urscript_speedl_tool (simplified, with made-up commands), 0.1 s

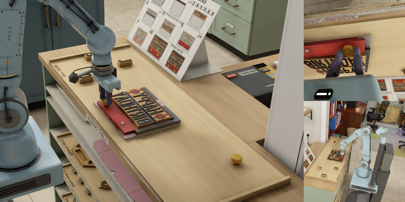R -133 807 1393, 2 100 1, -57 0 82, 28. Camera 860, 1 51 86, 100 -3 0

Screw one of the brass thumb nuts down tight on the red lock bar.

speedl(in_tool([-0.027, 0.003, 0.001, 0.02, 0.02, 1.80]), a=5)
rq_move(254)
